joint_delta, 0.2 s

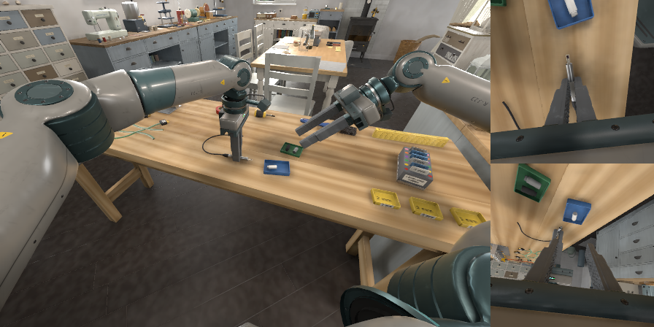R joints 99 93 -83 120 -52 64 -40, 470 -369 123, 33 69 -64, -90 43 0, 50. L joints 101 -14 -95 61 -77 88 -55, 592 -219 15, 0 0 -100, -76 64 0, 10. Torso joints 547. Camera 131 -39 419, 68 -31 -66, -42 -91 0

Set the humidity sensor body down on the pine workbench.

R501500501497502503499500 L499501500502499500498490
